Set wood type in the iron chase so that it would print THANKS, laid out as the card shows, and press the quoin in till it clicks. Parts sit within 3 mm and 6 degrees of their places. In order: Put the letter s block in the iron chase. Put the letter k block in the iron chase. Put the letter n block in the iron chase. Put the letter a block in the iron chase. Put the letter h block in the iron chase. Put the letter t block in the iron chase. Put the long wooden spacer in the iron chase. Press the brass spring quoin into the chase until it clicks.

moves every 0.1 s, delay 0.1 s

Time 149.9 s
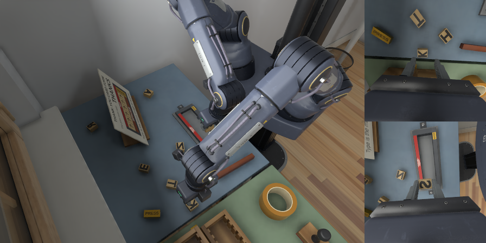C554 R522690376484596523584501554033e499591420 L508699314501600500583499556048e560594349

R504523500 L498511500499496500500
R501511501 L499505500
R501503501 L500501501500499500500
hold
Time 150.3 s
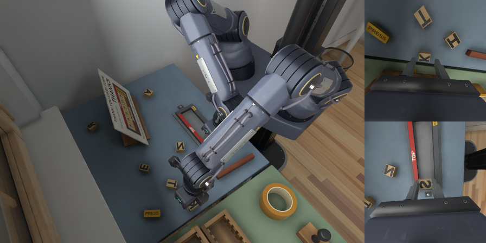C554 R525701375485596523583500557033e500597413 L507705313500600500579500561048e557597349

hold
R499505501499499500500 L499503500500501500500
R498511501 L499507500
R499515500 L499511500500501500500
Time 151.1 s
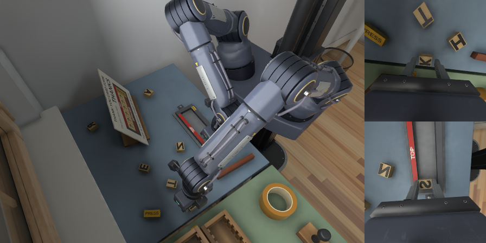C554 R524708374485596522582500557033e500600410 L506710313500600500579499561048e555601348

hold
hold
R500500501499500500515 L501499501499500501460
L501499501499500501460
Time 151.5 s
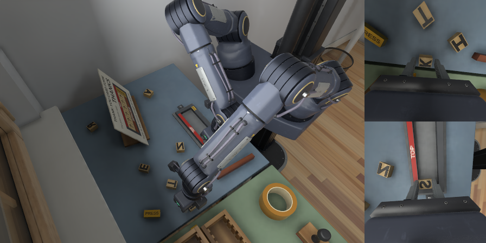C554 R524709374484596522582500557033e500601409 L506711313500600500579500561048e555602347

L500499501500500500460
L500499500500500500460
L500500501500500500467
hold
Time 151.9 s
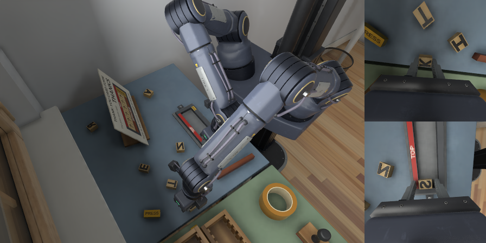C554 R524709374484596521582501557048e500601410 L506711313500600500579501561033e555601347

R501495500 L502495502
R501488500 L505487504
R498479503500501500500 L510476509500504500500
R494472508500504500500e493486520 L514467516500510500500
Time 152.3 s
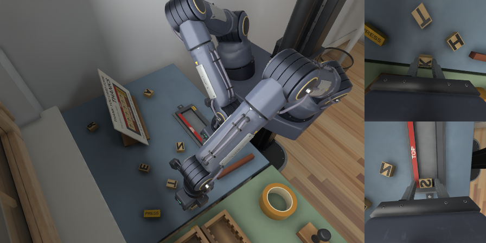C554 R524706374485596521582500557048e500600411 L507708314500600500580500560033e556599348

R486475516499508499500 L513470523500520500500
R475485525497513499500 L510481529500533499500
R467494532496516498500 L507493532500542499500
R464498536496518498500 L506498532500545500500
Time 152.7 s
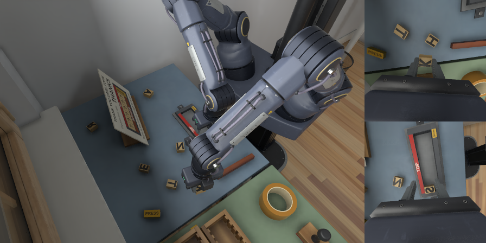C554 R516698382489597520589501545048e496593422 L512698324500600500596500527033e564589352

R462499537496520498500 L506499532500546500500
R462499538496520499500 L506499533500547500500
R463499537496519499500 L505499532501545499500
R463499537496519499500e494492544 L506499532501545500500
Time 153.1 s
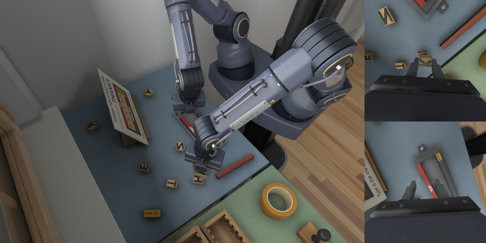C554 R500698397497599516598501518048e490587442 L515698338500600500592500460033e569585353

R461499538495520500500e497493543 L506500533500547500500
R462500538495520501500e501493540 L506500533500547500500
R464500537496519501500 L505499532500546500500
R463499536496519501500 L506499532501546500500
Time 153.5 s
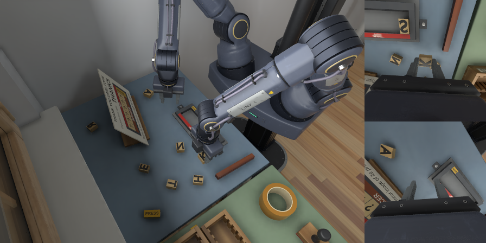C554 R484698413501600509599500489048e489583460 L517698351500600500546500411033e571583352

R462499537495519501500 L506499533500547500500e502502495
R462499537496519501500 L506500532500546500500e500503496
R467502533497517502500 L506500531500545500500e498503498
R472508527497515502500 L506499532500546500500
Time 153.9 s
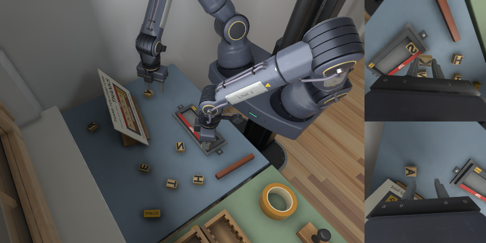C554 R467698429501600503592500461048e492581473 L519698365500600500478500402033e572583351

R482513518498510501500 L506500530500544500500
R491515510499505501500 L506502528500541500500
R498512503 L505505521501530500500
L504510513501519500500
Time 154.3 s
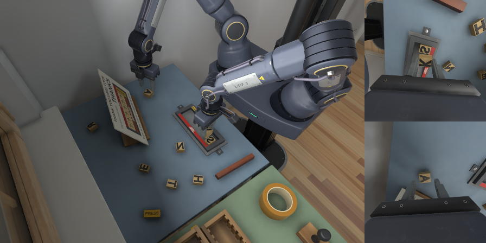C554 R460703436500600500587500450048e490584476 L521698377500600500425500434033e571584351

R501500500500500500500 L502511505500509500500
L501506502
hold
R502499500 L501499500
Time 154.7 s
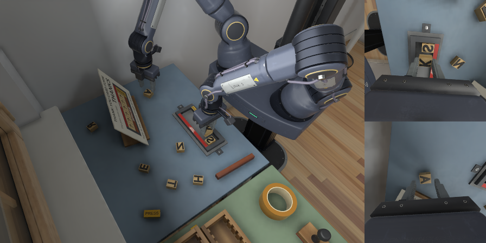C554 R460704436500600500587500450048e489584476 L521702380500600500418500443033e567587351

hold
hold
hold
R501499499 L501499499
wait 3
L501505500
L501511500499501500500
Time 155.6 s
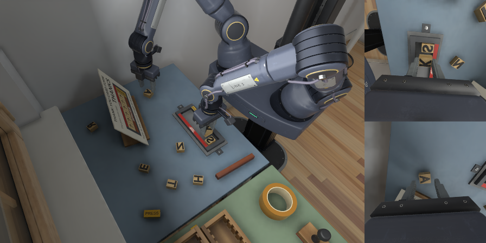C554 R461704436500600500587500450048e489584476 L521702380500600500418500443033e568587351

L500514499
L500514498
R502499500 L501511497
L502508497
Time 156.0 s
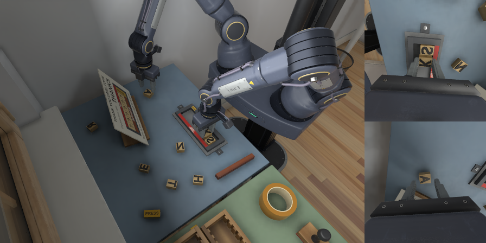C554 R460704436500600500587500450048e489584476 L521707379500600499417500444033e564589352

L501503498
hold
hold
L501499500
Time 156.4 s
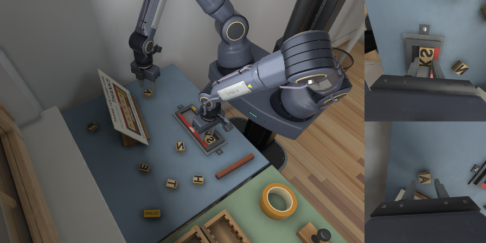C554 R461704436500600500587500450048e489584476 L521709378501600500417500444033e563590351

hold
hold
R501499500
L501500500500500500515
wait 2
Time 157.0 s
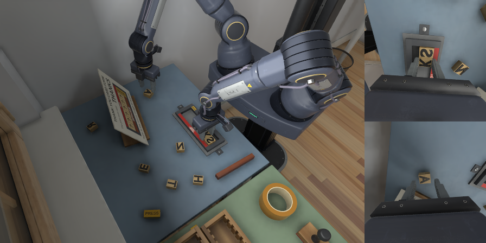C554 R461704436500600500587500450048e489584476 L521709378501600499417500444033e563590352

hold
hold
hold
L501496500
L501490500
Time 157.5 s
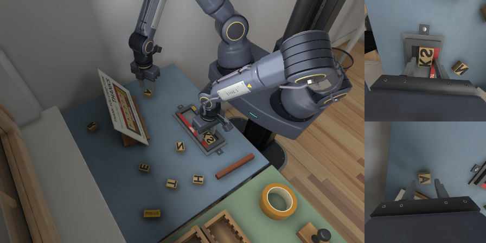C554 R461704436500600500587500450048e489584476 L521709378501600499417500444048e563590352

L500482499500498500500
L497474498500494500500
L490473495500487500500
L482482492501476500500
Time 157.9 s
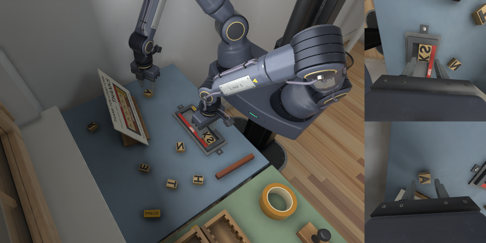C554 R461704436500600500587500450048e489584476 L520701378500600499421500439048e567587351

L476493489501468500500
L473498487500464500500
L472499486499462501500
L472499487500462501500
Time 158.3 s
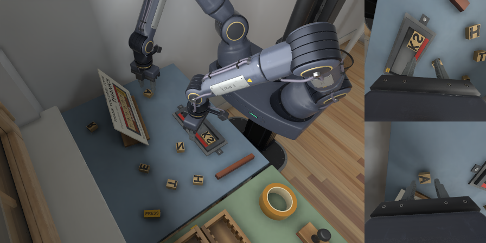C554 R461704436500600500587500450048e489584476 L509698373501600500458500409048e565587353

L473502487500464501500
L478508489500471500500
L485512493500478500500
L492515496500488501500
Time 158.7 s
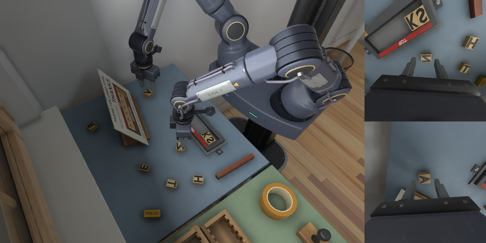C554 R461704436500600500587500450048e489584476 L499699368501600500501500400048e558591357

L497513498500496501500
L501507499
hold
hold
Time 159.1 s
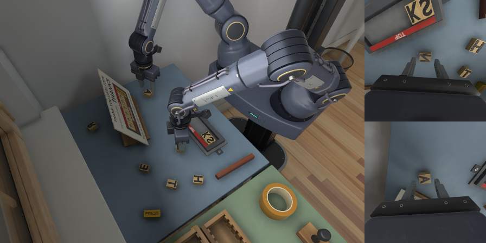C554 R461704436500600500587500450048e489584476 L496704367500600501512500401048e555594357

hold
L501507501499500500500
L500515501
L500516500
L501512500500499501460
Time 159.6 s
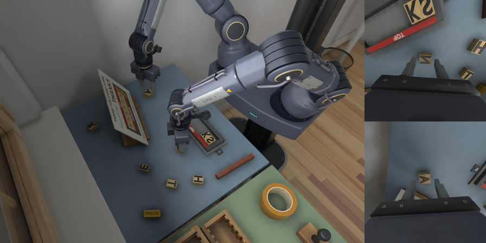C554 R461704436500600500587500450048e489584476 L496708368501600500512500401048e553596358

L501506500500499501460
L501502500500500500460
hold
hold
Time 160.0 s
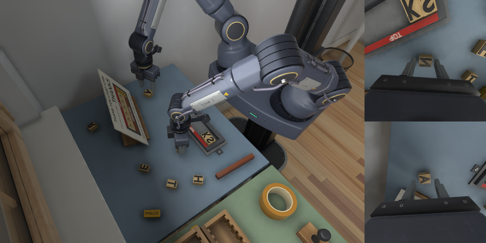C554 R461704436500600500587500450048e489584476 L496711367500600500513499401047e552598358

L501499500500500501466
L501497500
L502489500500500500500
L502480501500501500500
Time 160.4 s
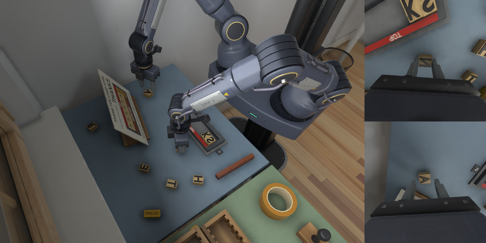C554 R461704436500600500587500450048e489584476 L496711367500600500513500401033e552598358

L506470505500508500500
L512467510500516500500
L520476516500527500500
L527489521500537499500
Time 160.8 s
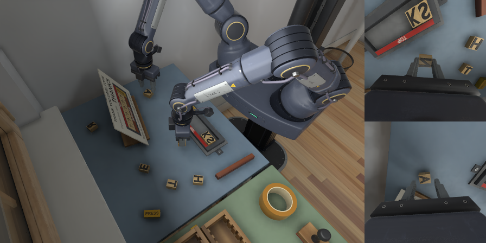C554 R461704436500600500587500450048e489584476 L498700369499600499501499400033e558591358

L530497523500542499500e513494491
L530499524501543500500
L529501523501541500500
L525503520500535500500
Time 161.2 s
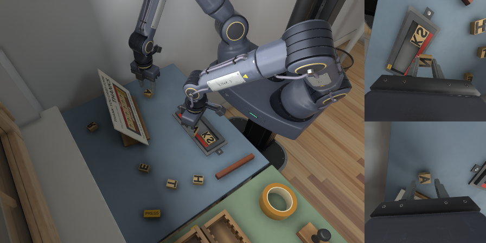C554 R461704436500600500587500450048e489584476 L510697379500600500446500416033e564587355

L517508514500524500500
L510512508500513500500
L505509503500505499500
hold
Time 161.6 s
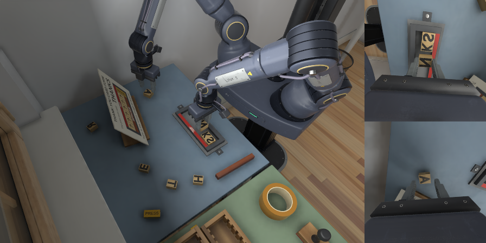C554 R461704436500600500587500450048e489584476 L517700385500600500419500441033e564587355

L501499500500500500500
hold
R501500500 L501500500
R501503500 L501505500
R501507500 L500511500
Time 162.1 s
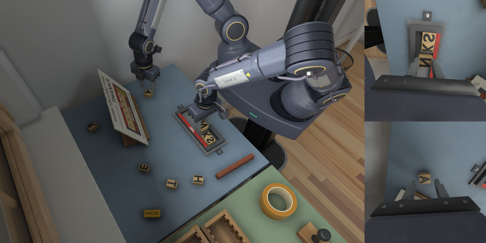C554 R461705436500600500587500450048e489584476 L517702385500600500418500443033e564588355

R501511500 L500515499500500501500
R501512500 L500514498
R501511501 L501511498
R501508501 L501507497
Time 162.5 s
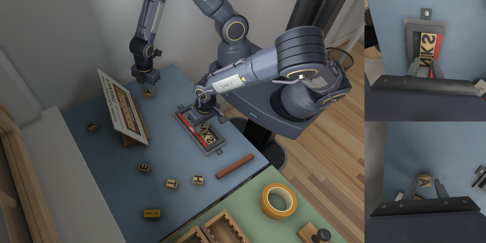C554 R461709436500600500587500450048e486587474 L517708385500600500418500443033e560590355

R501504500
hold
hold
hold
R501499500500500501460 L501500500500500500515
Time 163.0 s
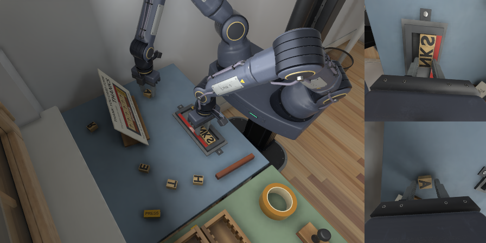C554 R460711436500600500587500450048e485588473 L517709384500600500418500443033e559591355

R501499500500500501460
R502499500500500500460
R502499500500500500461
R501499500
